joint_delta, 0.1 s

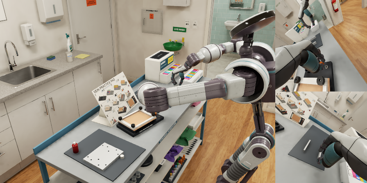R joints 97 71 -94 129 -134 67 -109, 599 -280 164, 0 1 -100, 100 -5 0, 24, tips 21 35 153, 30 80 155, 6 80 154. L joints 103 49 -110 109 106 -34 -38, 594 75 89, 1 -6 -100, -11 99 -6, 5, tips 21 -45 153, 34 -69 154, 9 -71 155. Torso joints 530. Base. Camera -115 1495 1023, 48 -76 -44, -85 -52 -3

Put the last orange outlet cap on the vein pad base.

R499500499500500499500501t500499500i500500500m500499500 L483496503491500506485495t500490497i499505498m499505498 B500500500
